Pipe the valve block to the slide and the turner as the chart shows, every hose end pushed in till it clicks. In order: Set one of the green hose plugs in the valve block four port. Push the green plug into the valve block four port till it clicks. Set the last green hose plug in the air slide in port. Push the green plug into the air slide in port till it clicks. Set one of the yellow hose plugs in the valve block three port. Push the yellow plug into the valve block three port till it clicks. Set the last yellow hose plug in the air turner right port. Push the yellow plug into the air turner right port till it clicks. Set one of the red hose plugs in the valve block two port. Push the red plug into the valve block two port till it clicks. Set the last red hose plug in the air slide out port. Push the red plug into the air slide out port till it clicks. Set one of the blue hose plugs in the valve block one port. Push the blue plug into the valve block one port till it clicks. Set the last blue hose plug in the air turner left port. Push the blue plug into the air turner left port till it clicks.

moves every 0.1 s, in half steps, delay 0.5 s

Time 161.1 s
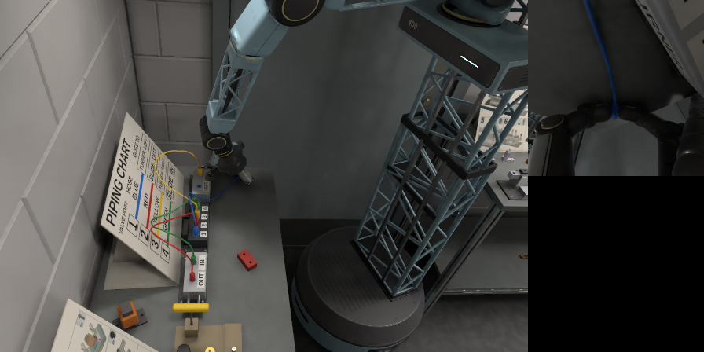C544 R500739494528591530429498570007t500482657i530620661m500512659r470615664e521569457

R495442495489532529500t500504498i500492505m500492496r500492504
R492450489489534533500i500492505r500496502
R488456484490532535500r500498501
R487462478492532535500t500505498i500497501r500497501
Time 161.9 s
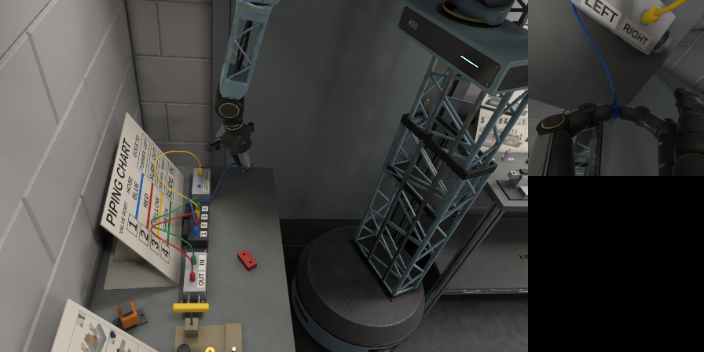C544 R498720492509598516451490586007t500483657i530601674m500513660r470598675e520543464

R481482469500526538500t500508495m500486492
R479486468502526539500t500509495m500485491
R478488470504524539500t500510494m500483490e521518430
R479490468504524539500i500499500e525528421
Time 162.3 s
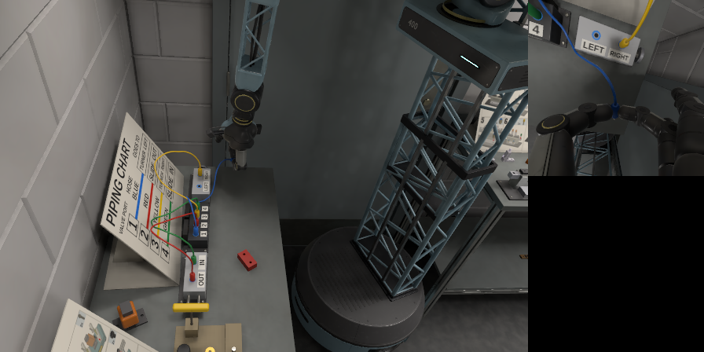C544 R494713487486598513475484595007t500483658i530599674m500513660r470596676e522533466

R481490467506524539500t500511494e527534419
R481492469506526539500e529542418
R478492470506526537500e531546422
R476494470506528537500e532550424
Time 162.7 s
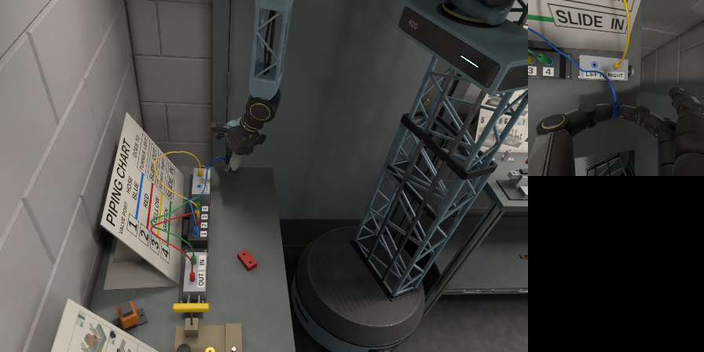C544 R489709481463591519498479598006t500483658i530595676m500513660r470594676e524531460

R473496467506528537500e534556426
R473498469504530537500
R472502471504530537500
R469510479504532537500
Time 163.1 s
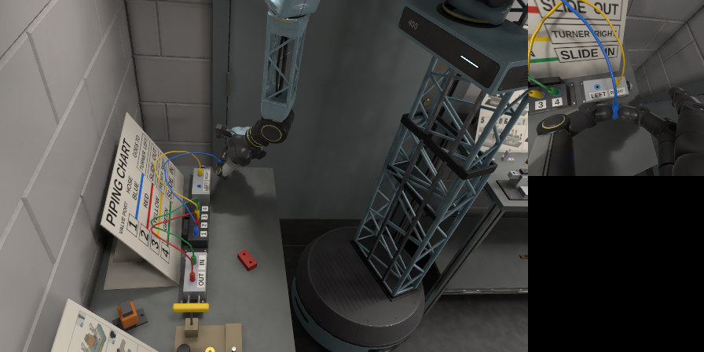C544 R484707475445578530522479595006t500483658i530594676m500513660r470594676e529537445

R468520487504534535500
R467530501503534533500
R472538512502528529500
R479538519501516518500
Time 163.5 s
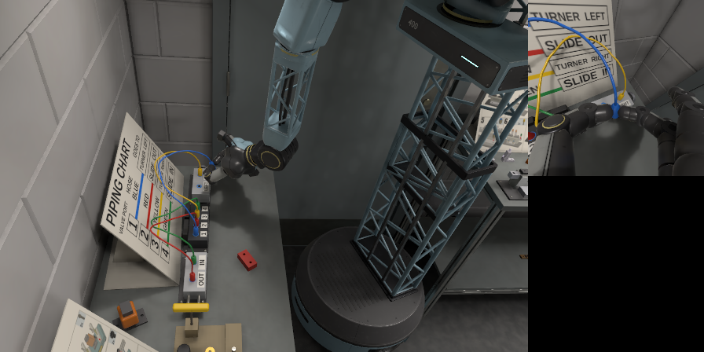C544 R479705469435561545546485587006t500483658i530594676m500513660r470594676e535547431

R483530518t500509495m500484491
R490516511t500508496m500486493r500500501
R495506503500500500500t500505497i500499501m500491495r500499501
hold
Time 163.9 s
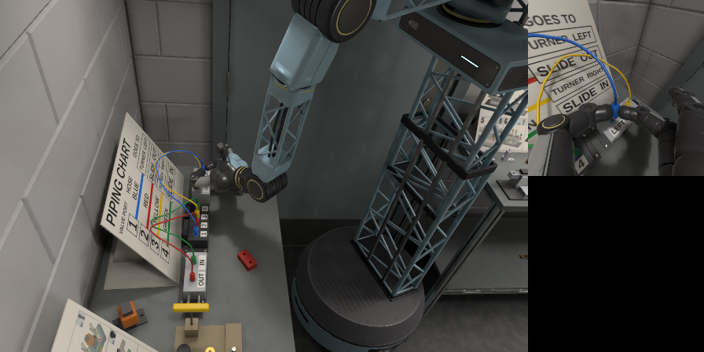C544 R472709468435544562568497573006t500483658i530594676m500513660r470594676e537563426

Ri500499500r500499500
hold
R500502500
R500518500502500502500
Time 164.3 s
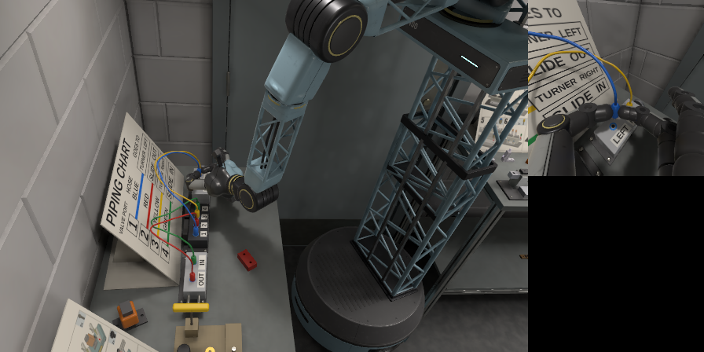C544 R469714471436540565572501570006t500483658i530594676m500513661r470595676e536573428

R500536500504500503500
R502536500504500503500i500501500r500501500
R500524498
R500514498
R500512500
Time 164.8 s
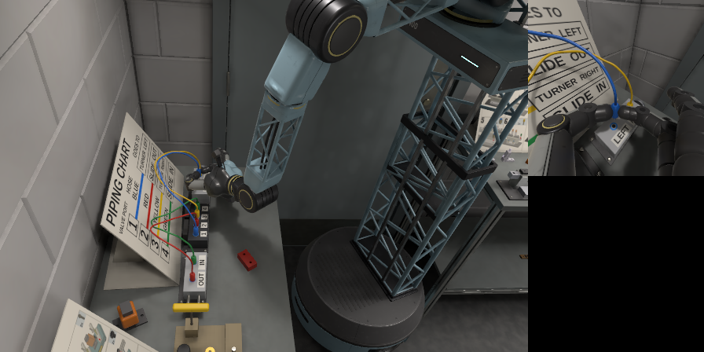C544 R469715471436540566572501570006t500483658i530593677m500513661r470594677e536574428

R500512500
R502510500
R502506500t500506497m500489494
Rt500507496m500487493
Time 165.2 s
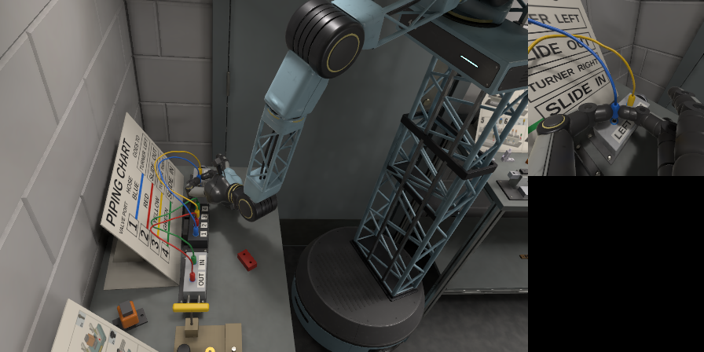C544 R469721471436537567572500569006t500483658i530594676m500513661r470595676e537582429

Rt500508496m500486492
Rt500509495m500484491
Rt500510494m500483490
Rt500513493i500501499m500480487r500501499
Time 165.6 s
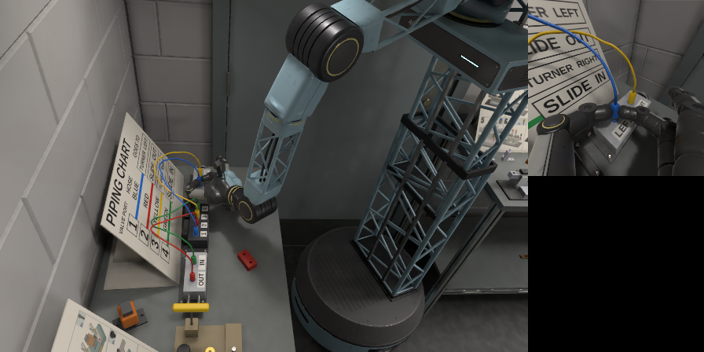C544 R469723471435537567572501569006t500483658i530594676m500513660r470595676e538584429

R500508502t500519488i500502499m500471479r500502499
R500512502t500520487i500501499m500469477r500501499
R502516500m500468476
R502512500t500521486i500499500r500499500
R502508500
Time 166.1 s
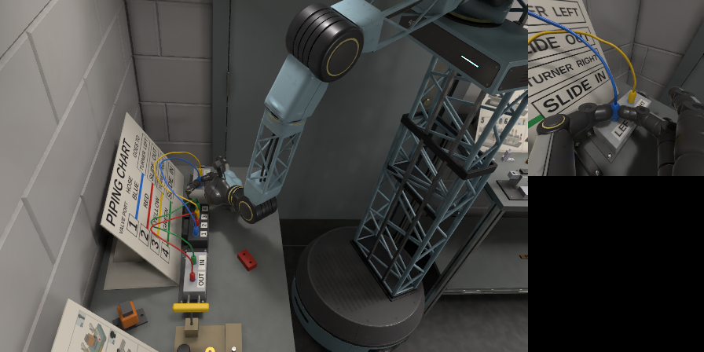C544 R469723471435538566572501570006t500483658i530594676m500512660r470595676e538584429

R500504500
Rt500516489i500507497m500474482r500507497
Rt500506496i500515492m500490493r500519490
Rt500497499i500522487m500504498r500524486
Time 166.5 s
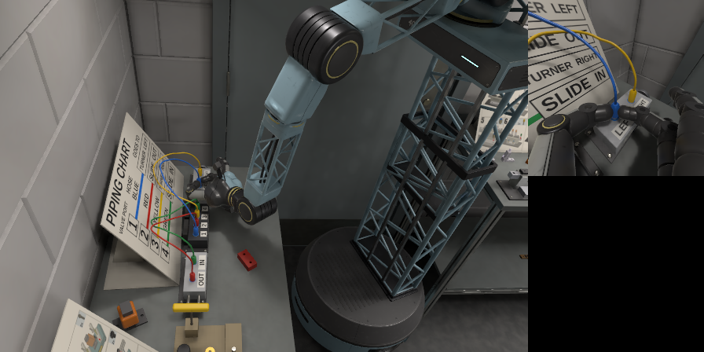C544 R469724471435537566572501570006t500483658i530595676m500513660r470595676e538586429

Rt500496500i500518489m500506500r500521486
R502502500t500495500i500513491m500507500r500514489
R502500500502500500500t500495501i500509493
R500500500i500507494m500502500
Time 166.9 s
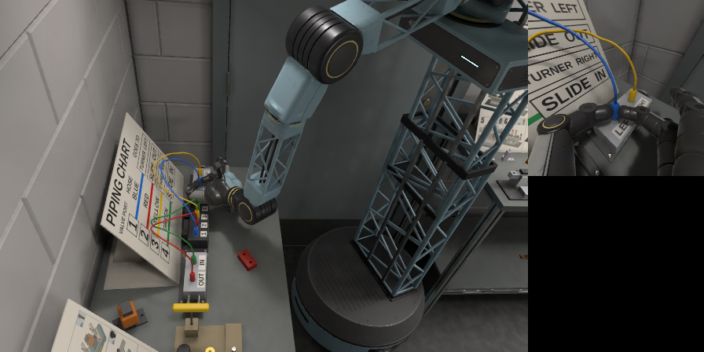C544 R469724471435538566572501570006t500483658i530598674m500513661r470598674e538585429

R500500500
R498488502m500499500
R495476505
R493470507
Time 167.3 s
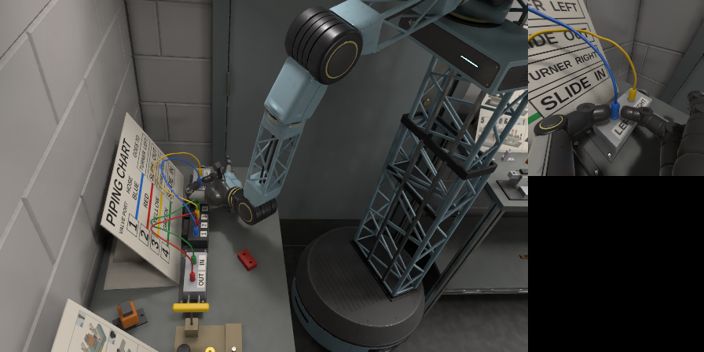C544 R469725471435538566572501569015t500480658i530619662m500518660r470622659e538586429

R495474507t500501500
R497484504t500502500
hold
hold
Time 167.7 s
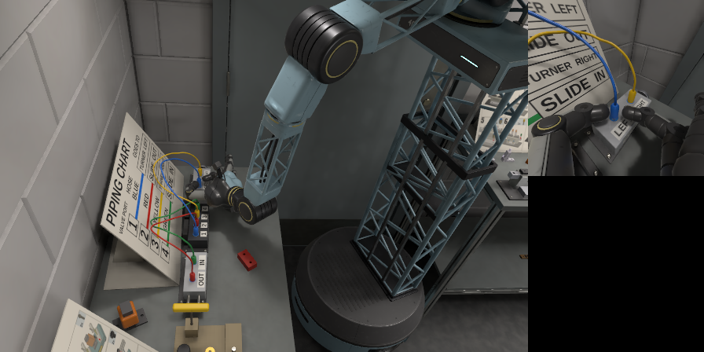C544 R469723471435537567572500570018t500478658i530624657m500519660r470625657e538585429

Rt500501500m500499500
Rt500504500m500495500
Rt500505500
Rm500495500
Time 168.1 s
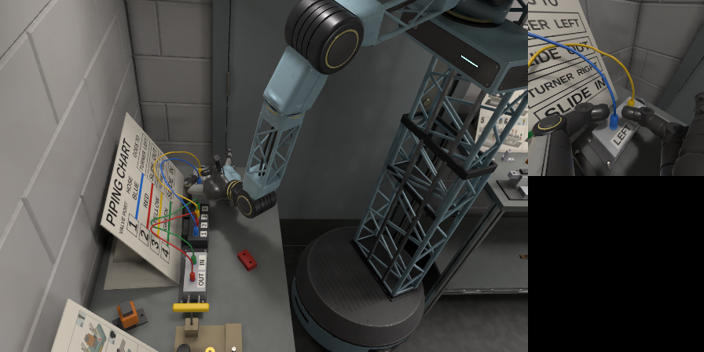C544 R468719472435537567572500570017t500478658i530624657m500519660r470625657e537580429

Rt500504500m500495500
Rt500504500m500495500
Rt500504500m500495500
Rt500504499m500495500
Rt500505499m500495500
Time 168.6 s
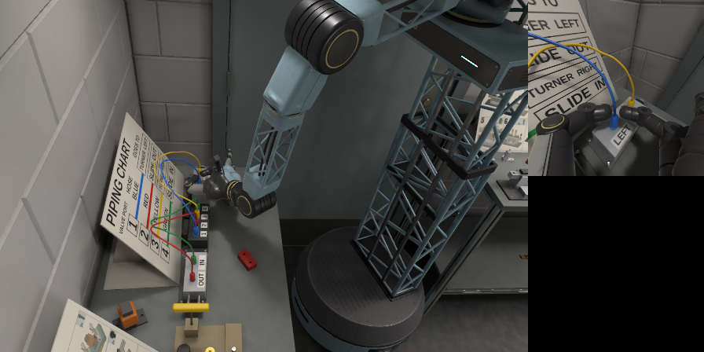C544 R468719472435537567572500570009t500482658i530624657m500515660r470625657e537580429

Rt500505499m500494499
Rt500503498m500495497r500499500
Rt500511492i500496504m500482488r500495504
Rt500518487i500494505m500472479r500493506
Rt500521485i500493506m500469475r500492506
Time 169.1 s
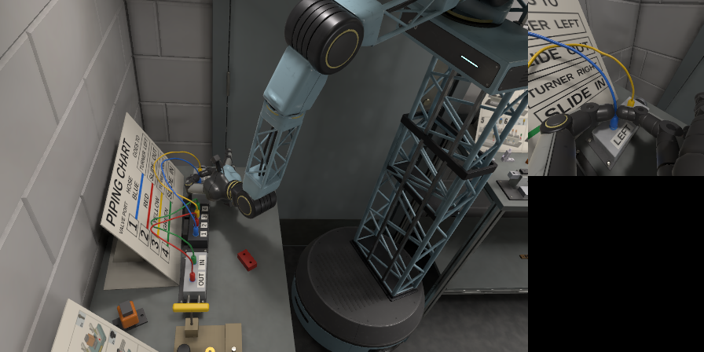C544 R468719472435537567572500570000t500486659i530624657m500509661r470625657e537580429

Rt500518488i500492506m500473480r500492506
R500504500t500515491i500492506m500478485r500492506
R500512500t500511493i500492506m500482488r500492505
R500516500t500509495i500492505m500485491r500492505
R502522502t500511493i500492505m500482488r500492505
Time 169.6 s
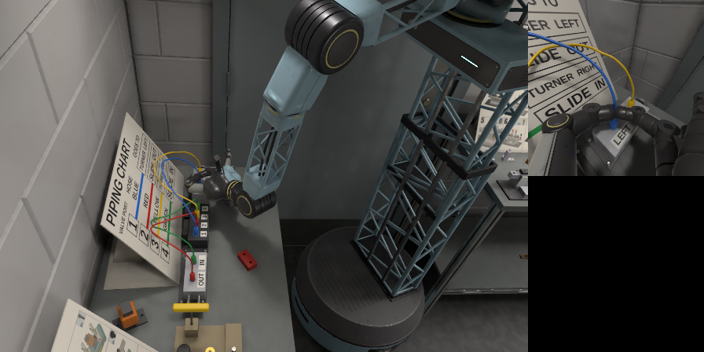C544 R468719472435537567572500570000t500489657i530622659m500505659r470621660e537580429

R502524502t500514492i500492505m500479486r500492505
R504528503t500516490i500492505m500476483r500492505
R504528503t500517489i500492504m500474481r500491504
Rt500519488i500494503m500471479r500493503
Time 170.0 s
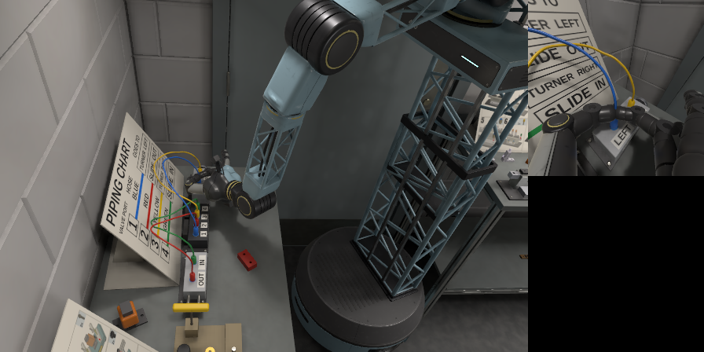C544 R468719472435537567572500570000t500489657i530612666m500506659r470611667e537581429

Ri500496502r500495502
Ri500496502
R502518502t500518488i500497501
R502510502t500513492i500504498m500479485r500506497
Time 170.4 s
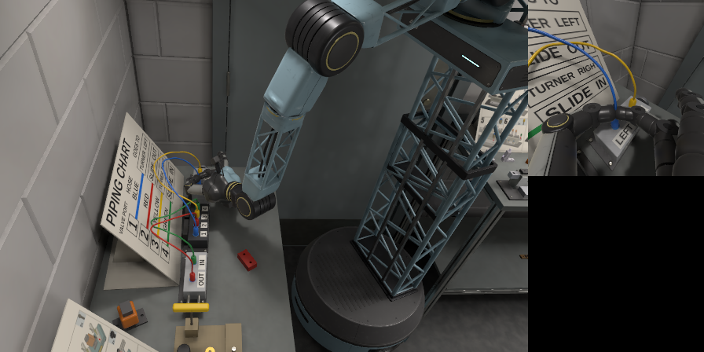C544 R468720472435537567572501570000t500489656i530603672m500506658r470602673e537582430

R502498500t500501498i500517491m500496496r500520489
R509490491t500492501i500522487m500510501e508490485
R521482481t500490502i500518488m500513502r500521486
R541460472502498498500t500490502i500512491m500513502r500515489
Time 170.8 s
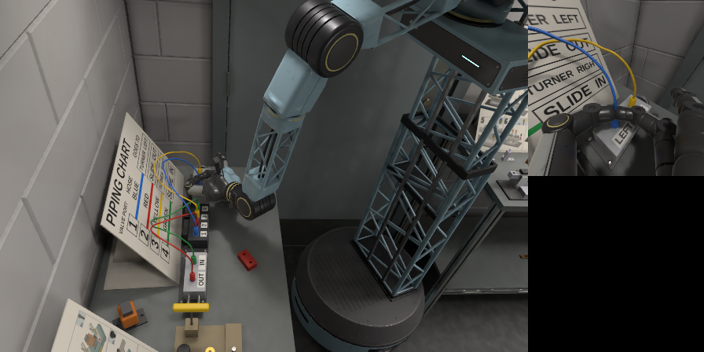C544 R468721472435537566572501570000t500489656i530597676m500506658r470595676e537583430

R557438471505494497500t500498501i500510492m500503501
R571434477509482493500t500498500m500502500
R580440478516470488500t500497500m500503500
R589458474516462488500t500495500m500505500
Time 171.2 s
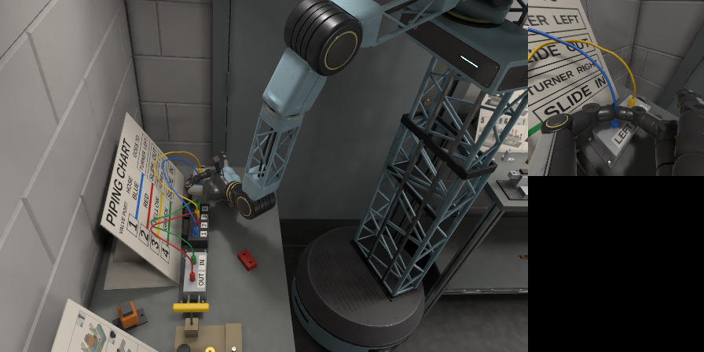C544 R468720471436538566572500570000t500487657i530609669m500508658r470610668e537581429

R593474466512460490500t500499500m500501500
R595488463506458491500t500497500m500502500
R595496461499458492500t500495500m500505500
R596502459493460491500t500491500m500509500
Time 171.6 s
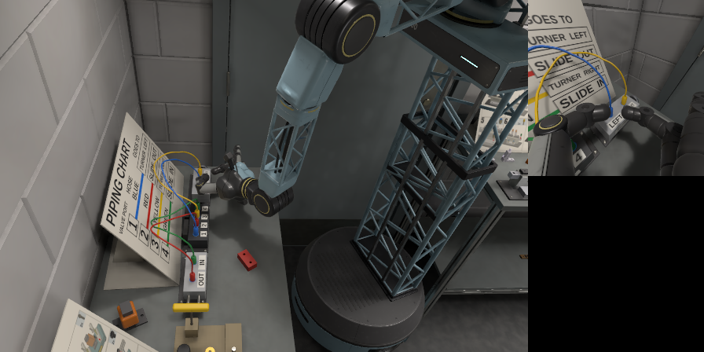C544 R479710466432538563567496574015t500480658i530623658m500518660r470624658e541569421

R594504458490460488500t500489500m500511500
R594508458488462486500t500488503m500511503e542504466
R594510458486464486500t500487509m500511509
R592514458486470486500t500487514m500512513
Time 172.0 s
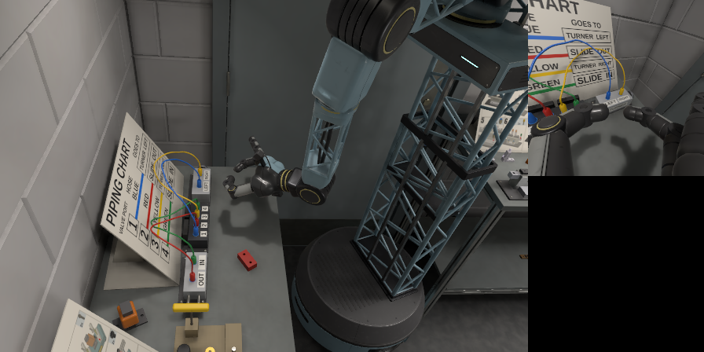C544 R498703458419539544542485590021t500477658i530624657m500521660r470624657e553562409

R585518461486474486500t500489515m500511514
R559524473489482490500t500490511m500511510
R528528488493490495500t500490506m500510505
R507520495t500489502m500510502
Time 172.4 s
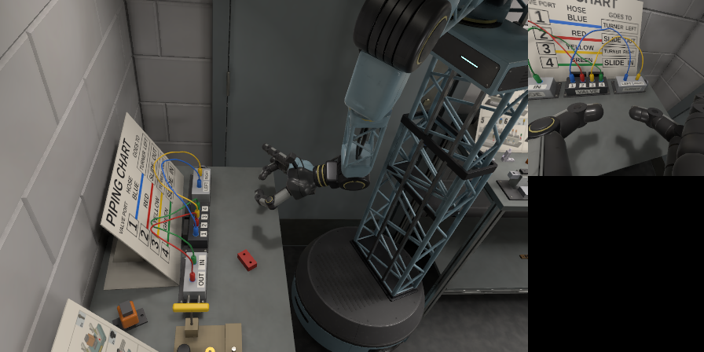C544 R517704449414548517513489599042t500467658i530624657m500532661r470624657e562562400

R500510500t500489500m500511500e502508498
Rt500488499m500512500e502502498
Rt500488499m500512500
Rt500487499m500512500
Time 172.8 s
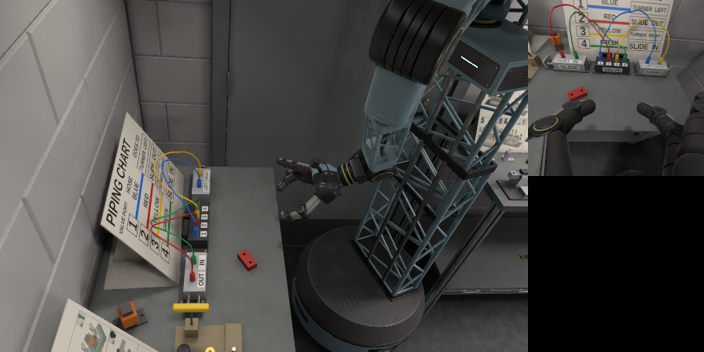C544 R535708440418557496494498600072t500452674i530624657m500547676r470624657e567565397

Rt500486500m500511500
Rt500488500m500511500
Rt500488500m500511499
Rt500489500m500512499
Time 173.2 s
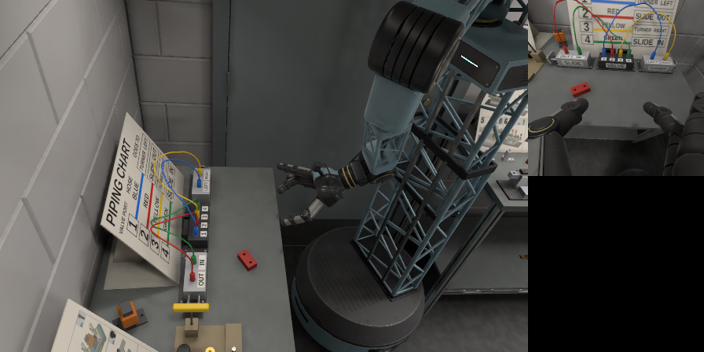C544 R536710439418557494493500600098t500439677i530624657m500560678r470624657e568568397

Rt500487500m500512500
Rt500493501m500510500
Rt500495500
Rt500497500m500501500
